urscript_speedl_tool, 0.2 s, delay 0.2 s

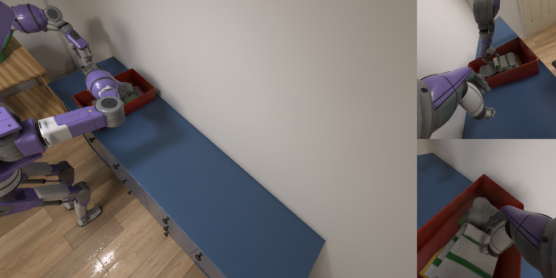R -389 918 820, -14 98 -15, 66 20 72, 26, tips 15 26 124, 23 67 125, 6 68 125, -10 40 66. L -568 826 989, 0 100 0, -91 0 42, 40, tips 15 -19 124, 24 -75 125, 6 -75 125, -10 -40 66. Base. Camera 1000, 14 83 53, 99 -16 0

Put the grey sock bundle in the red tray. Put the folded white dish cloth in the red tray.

speedl(in_tool([-0.001, 0.000, -0.002, -0.02, -0.01, 0.00]), a=5) # right
rq_move(186) # right
set_thumb([0.000, 0.000, 0.000]) # right
set_index([0.000, 0.000, 0.000]) # right
set_middle([0.000, 0.000, 0.000]) # right
set_ring([0.000, 0.000, 0.000]) # right
speedl(in_tool([0.000, 0.000, 0.000, 0.00, 0.00, 0.00]), a=5) # left
rq_move(148) # left
set_thumb([0.000, 0.000, 0.000]) # left
set_index([0.000, 0.000, 0.000]) # left
set_middle([0.000, 0.000, 0.000]) # left
set_ring([0.000, 0.000, 0.000]) # left
set_base([0.000, 0.000, 0.00])
